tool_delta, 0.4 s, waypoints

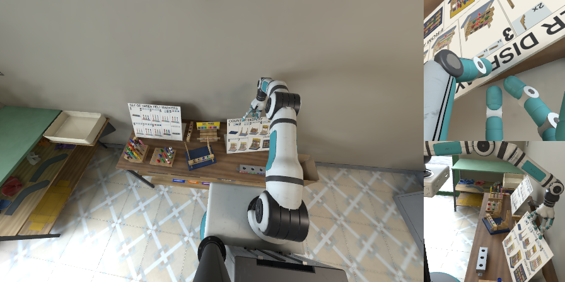R 320 810 694, 2 99 -15, -9 15 98, 20, tips 0 -18 146, 100 -32 139, 10 15 146, -11 15 146, -100 -33 140. Base. Camera 1084, 0 86 51, 100 0 0

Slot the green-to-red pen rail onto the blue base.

R500503492501500499510t500495501i512496491m503504501r497504501l489497491 B500499500
